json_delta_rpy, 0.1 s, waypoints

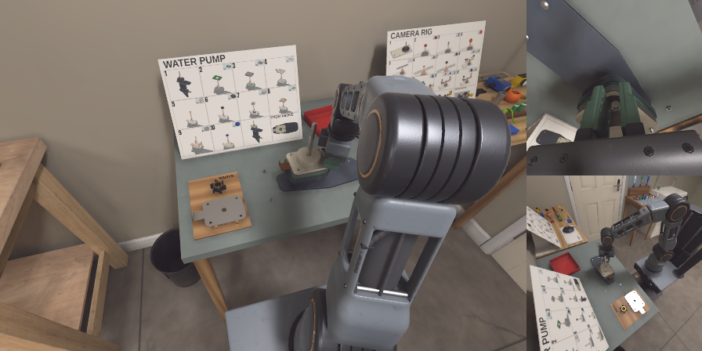R 438 -152 98, 3 3 -100, -86 51 -1, 15. Base. Head -14 49. Camera 15 147 590, 64 -16 -75, -25 -97 0

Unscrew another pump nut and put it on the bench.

{"arm": {"position": {"x": -6.4, "y": 10.5, "z": -0.2}, "rotation": {"roll": 0.5, "pitch": 1.9, "yaw": -55.7}}, "head": {"pan": 0.3, "tilt": -0.1}}
